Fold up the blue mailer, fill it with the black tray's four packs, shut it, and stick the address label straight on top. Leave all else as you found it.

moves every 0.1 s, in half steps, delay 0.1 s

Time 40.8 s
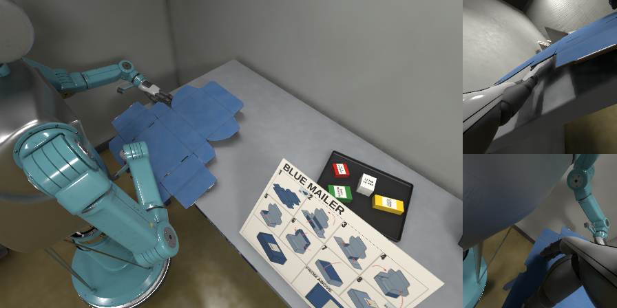C552 R409711397500600500441500581096t515488623i522606624m504607625e451674313 L421719492534593485415537538029t555396574i527357597m504347602e338666463

L563502466500500500500
Rm500498500 L540500477
hold
hold
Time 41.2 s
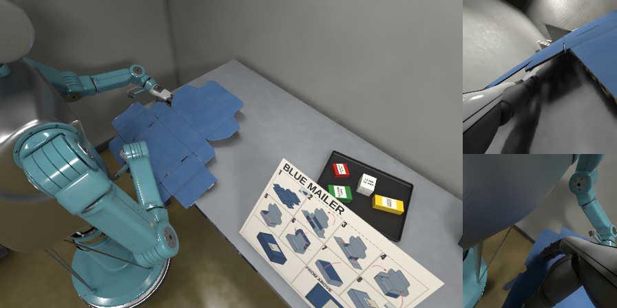C552 R409711397500600500441500581096t515488623i522606624m504607625e451674313 L433720485534593484415537538029t555396574i527357597m504347602e345667461

L500500500
hold
hold
R501474501
R503450506
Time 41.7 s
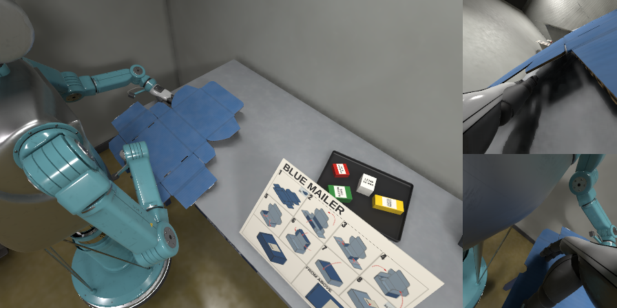C552 R409711397500600500441500581096t515488623i522606624m504606625e451674313 L433720485534593485415537538029t555396574i527357597m504347602e345667461

R507448519504498496500
R515462537509496490500m500501500
R524476557516494482500
R532488572521494476500
